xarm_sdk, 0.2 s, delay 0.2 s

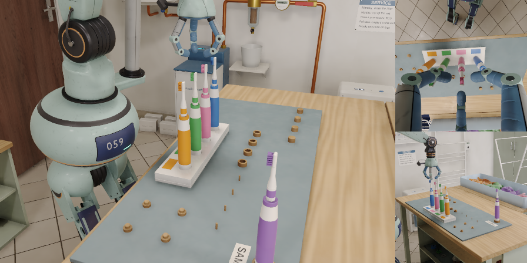R 312 80 266, -2 0 -100, 23 97 -1, 40, tips 0 -28 133, 24 14 135, -24 14 135. Base. Camera 895 -604 486, -58 69 -43, 76 64 0
arm.set_servo_cartesian([311.6, 80.0, 266.4, -179.6, -0.8, 166.7])
arm.set_gripper_position(238)
arm.move_thumb(0.0, -27.8, 133.3)
arm.move_index(24.1, 14.0, 134.7)
arm.move_middle(-24.2, 14.2, 134.7)
base.move(0.0, 0.0, 0.0)

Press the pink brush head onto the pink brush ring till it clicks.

arm.set_servo_cartesian([271.6, 65.3, 289.4, -180.1, 0.1, 166.7])
arm.set_gripper_position(471)
arm.move_thumb(0.0, -46.8, 146.3)
arm.move_index(41.3, 23.6, 146.5)
arm.move_middle(-41.5, 23.9, 146.6)
